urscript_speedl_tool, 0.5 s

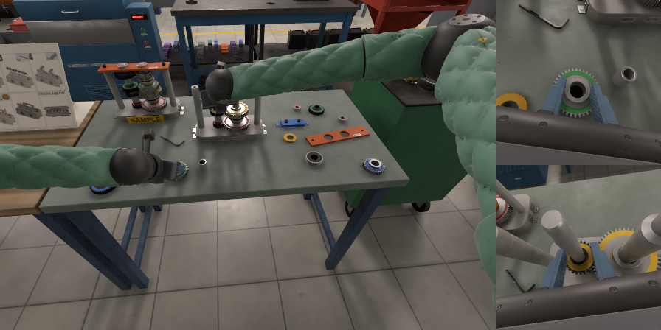R -107 459 733, -19 71 68, 96 0 27, 37. L -229 544 517, 18 71 68, 97 0 -25, 37. Base. Head -6 45. Camera 575, 0 72 70, 100 0 0

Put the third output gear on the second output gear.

speedl(in_tool([-0.028, 0.012, -0.060, 0.00, 0.00, 0.00]), a=5) # right
rq_move(169) # right
speedl(in_tool([0.091, 0.015, -0.046, 0.01, 0.01, -0.01]), a=5) # left
rq_move(255) # left
set_base([0.000, 0.000, 0.000])
set_head([0.00, 0.00])
